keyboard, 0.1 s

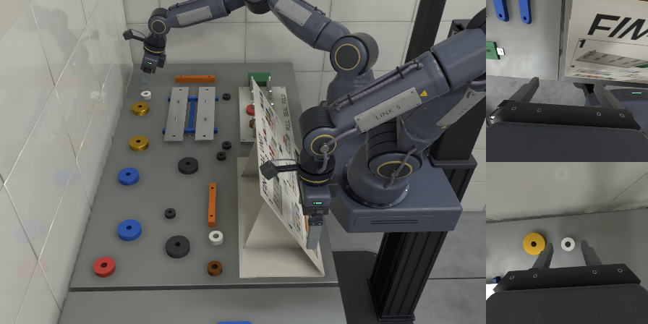R -325 838 1385, -34 94 -1, -2 1 100, 55. L 134 715 652, 0 100 0, -3 0 100, 110. Base. Camera 1759, 0 65 76, 100 0 0

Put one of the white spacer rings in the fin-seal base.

R> f3 x7
